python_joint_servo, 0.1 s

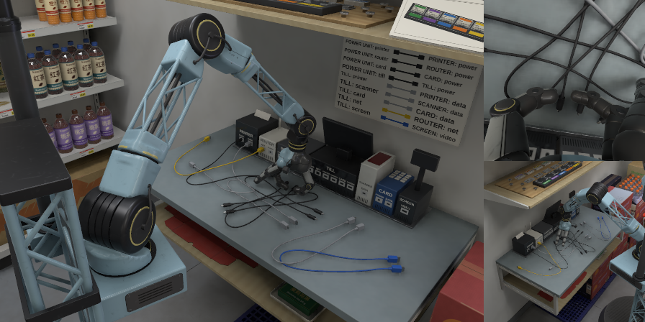R joints -36 44 -30 99 33 46 -129, 724 178 5, -1 4 -100, -47 88 4, 20, tips 0 -23 156, 30 124 157, 0 21 160, -30 125 157. Torso joints 456. Base. Camera -126 -818 851, 47 73 -49, 85 -53 2
arm.servo_j([-0.625, 0.766, -0.531, 1.731, 0.571, 0.807, -2.259])
arm.gripper.move(0.020)
arm.move_thumb(0.000, -0.023, 0.156)
arm.move_index(0.030, 0.124, 0.157)
arm.move_middle(0.000, 0.021, 0.160)
arm.move_ring(-0.030, 0.125, 0.157)
torso.move(0.456)
base.move(0.000, 0.000, 0.000)

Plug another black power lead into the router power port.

arm.servo_j([-0.621, 0.771, -0.526, 1.729, 0.576, 0.808, -2.263])
arm.gripper.move(0.022)
arm.move_thumb(0.000, -0.024, 0.158)
